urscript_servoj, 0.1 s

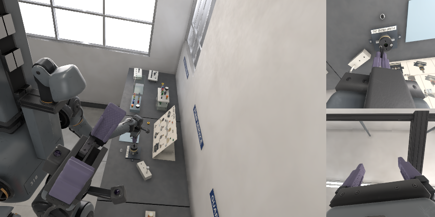R joints 63 0 1 126 -1 -32 -1, 411 -249 1189, 39 0 92, 3 100 -2, 94. L joints 9 14 56 69 4 -86 109, 299 655 179, 0 0 -100, 17 99 0, 4. Torso joints 739. Base. Camera 487 -424 1398, -2 79 -62, 97 16 17
servoj([1.1003, 0.0028, 0.0133, 2.1984, -0.0184, -0.5521, -0.0232]) # right
rq_move(0) # right
servoj([0.1630, 0.2374, 0.9818, 1.2077, 0.0640, -1.4937, 1.9052]) # left
rq_move(243) # left
set_torso([0.739])
set_base([0.000, 0.000, 0.0000])

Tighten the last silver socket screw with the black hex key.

servoj([0.1480, 0.2484, 0.9993, 1.2059, -0.1133, -1.4933, 1.6708]) # left
rq_move(255) # left
set_base([0.000, 0.000, -0.0001])
